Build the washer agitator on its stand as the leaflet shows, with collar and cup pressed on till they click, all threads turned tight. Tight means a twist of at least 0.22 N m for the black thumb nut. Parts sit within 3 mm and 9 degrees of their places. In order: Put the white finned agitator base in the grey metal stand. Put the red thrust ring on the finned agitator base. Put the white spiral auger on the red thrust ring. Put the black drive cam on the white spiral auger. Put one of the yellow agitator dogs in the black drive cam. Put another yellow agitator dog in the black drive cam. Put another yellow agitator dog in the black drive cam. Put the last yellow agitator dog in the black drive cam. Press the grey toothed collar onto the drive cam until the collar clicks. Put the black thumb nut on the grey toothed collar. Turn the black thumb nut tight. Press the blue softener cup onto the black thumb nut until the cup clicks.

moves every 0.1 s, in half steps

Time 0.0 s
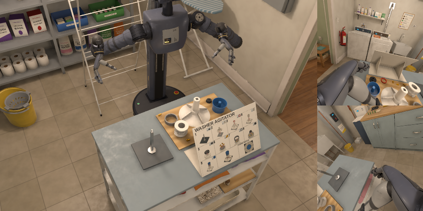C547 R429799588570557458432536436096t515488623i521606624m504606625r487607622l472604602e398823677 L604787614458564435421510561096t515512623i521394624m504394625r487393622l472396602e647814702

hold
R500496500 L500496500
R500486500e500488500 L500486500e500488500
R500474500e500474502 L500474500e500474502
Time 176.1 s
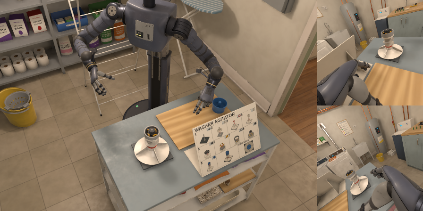C547 R434791557584547473470500405096t515488623i521606624m504606625r487607622l472604602e373794665 L566818547468595501517505598096t515512623i524394624m506393625r490460566l479461560e589807642

L597534581502432512500
L597536581500432512500
L596536583499430515500
L594536583499430515500e407508565
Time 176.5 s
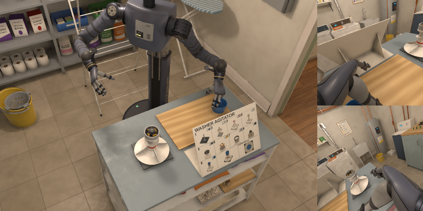C547 R434791557584547473470500405096t515488623i521606624m504606625r487607622l472604602e373794665 L588824563463591481465505594096t515512623i524394624m506393625r490460566l479461560e571809665

L594538581499432515500e428492561
L581544570498438513500e453476560
L564550557500446510500e465474550
L535550532499460506500e476484531
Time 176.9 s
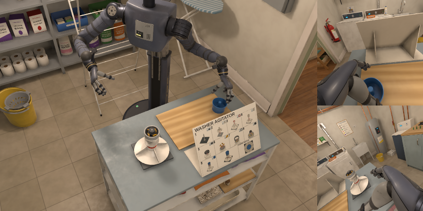C547 R434791557584547473470500405096t515488623i521606624m504606625r487607622l472604602e373794665 L606832577468587464427501568096t515512623i524394624m506393625r490460566l479461560e560805677

L508546511499476504500e483492518
L496530499e491498508
L498512498500498500500e496500501
Le498500500
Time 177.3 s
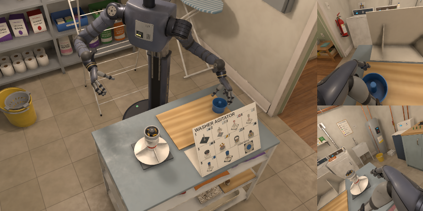C547 R434791557584547473470500405096t515488623i521606624m504606625r487607622l472604602e373794665 L607838578470586460420500560096t515512623i524394624m506393625r490460566l479461560e558804680

hold
hold
hold
L498514498e507494507
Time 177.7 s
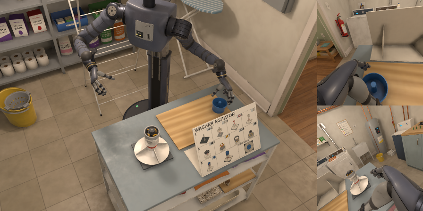C547 R434791557584547473470500405096t515488623i521606624m504606625r487607622l472604602e373794665 L607839578470586459420501560096t515512623i524394624m506393625r490460566l479461560e558804680

L498528498e514486511
L498532498e519482513
L498530498t500491501i500507501m500504500e518482511
L498522498i500508501m500505500e516486507
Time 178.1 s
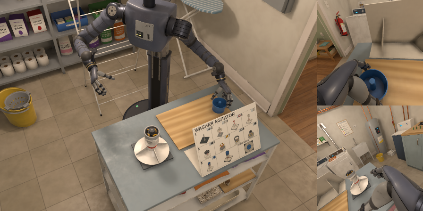C547 R434791557584547473470500405096t515488623i521606624m504606625r487607622l472604602e373794665 L606846578470587460420500560095t515507624i524399625m506396625r490460566l479461560e561801682

L498510500502498500500t500492501i500507501m500505500e513490506
Lt499499500i499500500m500505500
L500502500m500505500
Lm500505500
Lt500488502i500507502m500503501
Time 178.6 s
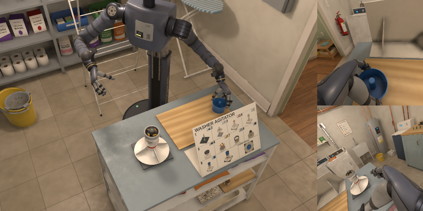C547 R434791557584547473470500405096t515488623i521606624m504606625r487607622l472604602e373794665 L606846578471587460419500559092t515507624i524399625m506401625r490460566l479461560e563799683

Lt501471502i500515503m500510501r500500498l500500498
Lt502455498i499523502m500518499r500500497l501500497
L500498500t502453496i498525502m500522498r500500497
L500478498r500500497l501499497e518482509
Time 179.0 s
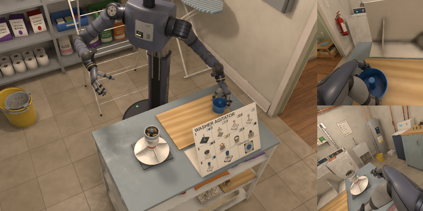C547 R434791557584547473470500405096t515488623i521606624m504606625r487607622l472604602e373794665 L606846578471587460419500559087t515502625i525400625m506401625r490460563l479461557e563799683

L497454495500502500500r500500497e533468514
L478438474500506500500r500500497l500500498e533482502
L457432449498510500500r500500497l500500498
L436440425498512500500
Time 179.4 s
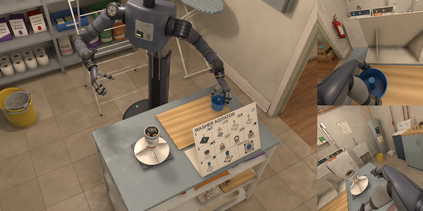C547 R434791557584547473470500405096t515488623i521606624m504606625r487607622l472604602e373794665 L600832571469587461422500563087t515502625i525400625m506401625r490460559l479460554e570796683

L425454409500514500500r500499497l500499498
L419460402500516500500
L419460402500518500500
L420458404500516502500r500499499l500499499
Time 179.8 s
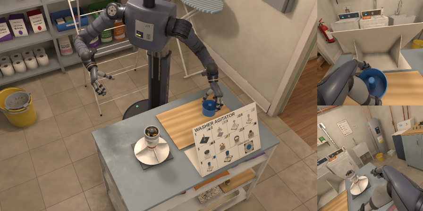C547 R434791557584547473470500405096t515488623i521606624m504606625r487607622l472604602e373794665 L584825552465587465430500571087t515502625i525400625m506401625r490459557l478459552e577806665

L418458404500516500500
L416458406500516500500e534522375
L415458409500516500500r499499499
L411458412500516500500
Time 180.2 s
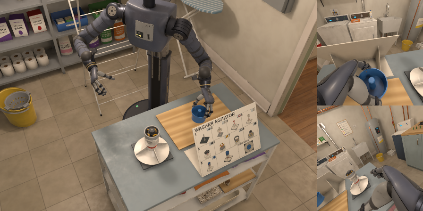C547 R434791557584547473470500405096t515488623i521606624m504606625r487607622l472604602e373794665 L563815530460587470439500580087t515502625i525400625m506401625r490458556l478459551e583812637

L408456416500518500500
L405452423500518500500
L400452428498518500500
L397450433498518500500
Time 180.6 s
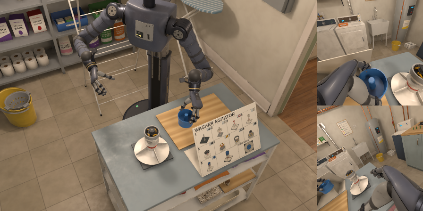C547 R434791557584547473470500405096t515488623i521606624m504606625r487607622l472604602e373794665 L542805513457587475451500587087t515502625i525400625m506401625r490458556l478458551e582810609

L394450437500518500500
L391450444500518502500
L390450446498518502500
L388448449498518500500
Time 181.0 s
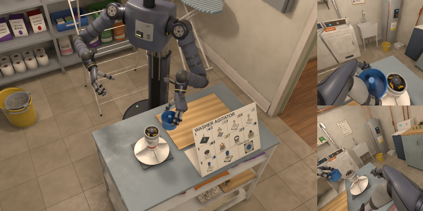C547 R434791557584547473470500405096t515488623i521606624m504606625r487607622l472604602e373794665 L518794501454587481462500593087t515502625i525400625m506401625r490458556l478458551e572805585

L390452450500518500500
L402468456500518502500
L420490465498518502500
L453516479498514502500
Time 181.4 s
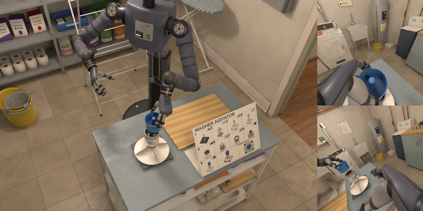C547 R434791557584547473470500405096t515488623i521606624m504606625r487607622l472604602e373794665 L499789493453587488475500597087t515502625i525400625m506401625r490458556l478458551e558799570

L482530493
L498524500
hold
L500502500
